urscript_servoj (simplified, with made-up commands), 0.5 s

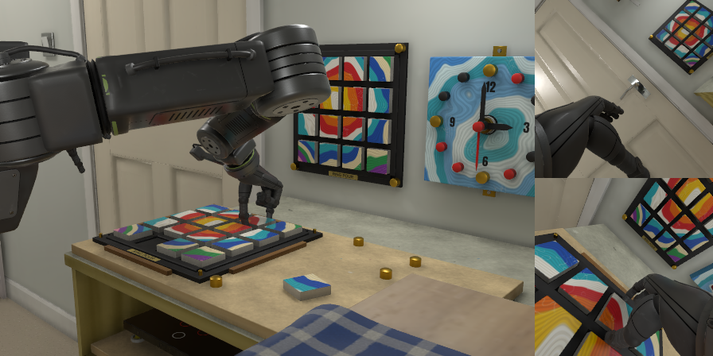R joints 100 30 -115 103 54 -61 88, 566 -81 43, 0 0 -100, 100 0 0, 35, tips 12 6 104, 12 69 105, 5 38 53, -9 35 47, -18 35 42. L joints -21 53 22 128 21 -32 37, 500 380 130, 71 0 -71, -71 0 -71, 81, tips 13 10 103, 18 -89 104, 3 -90 105, -11 -90 102, -24 -88 86. Torso joints 630. Base. Camera -187 -801 344, 72 66 -21, 68 -74 -1
right: servoj([1.7451, 0.5192, -2.0134, 1.7900, 0.9436, -1.0626, 1.5404])
right: rq_move(144)
right: set_thumb([0.012, 0.006, 0.104])
right: set_index([0.012, 0.069, 0.105])
right: set_middle([0.005, 0.038, 0.053])
right: set_ring([-0.009, 0.035, 0.047])
right: set_little([-0.018, 0.035, 0.042])
left: servoj([-0.3740, 0.9171, 0.3821, 2.2402, 0.3676, -0.5573, 0.6393])
left: rq_move(0)
left: set_thumb([0.013, 0.010, 0.103])
left: set_index([0.018, -0.089, 0.104])
left: set_middle([0.003, -0.090, 0.105])
left: set_ring([-0.011, -0.090, 0.102])
left: set_little([-0.024, -0.088, 0.086])
set_torso([0.630])
set_base([0.000, 0.000, 0.0000])

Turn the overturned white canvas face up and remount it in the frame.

right: servoj([1.7970, 0.5343, -1.9987, 1.8131, 1.0003, -1.0838, 1.5110])
right: rq_move(134)
right: set_thumb([0.012, 0.005, 0.104])
right: set_index([0.012, 0.071, 0.105])
right: set_ring([-0.009, 0.034, 0.047])
left: servoj([-0.3750, 0.9188, 0.3850, 2.2421, 0.3696, -0.5591, 0.6399])
set_torso([0.629])
